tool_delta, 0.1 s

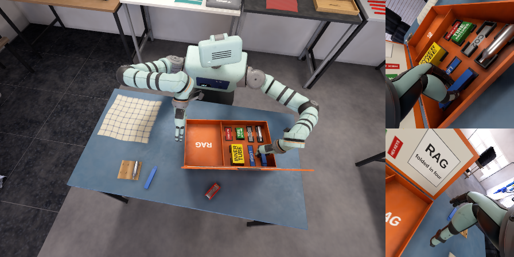R -35 689 382, 0 100 0, -16 0 -99, 81, tips 13 -10 103, 18 89 104, 3 90 105. L 369 854 333, 22 97 -5, 97 -22 -5, 15, tips 13 -25 104, 17 -53 105, 4 -53 105. Base. Camera 879, 2 87 49, 100 -2 0

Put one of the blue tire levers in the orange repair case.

R500500500 L502500500500502500485t501483493i500512496m500506498 B500500500
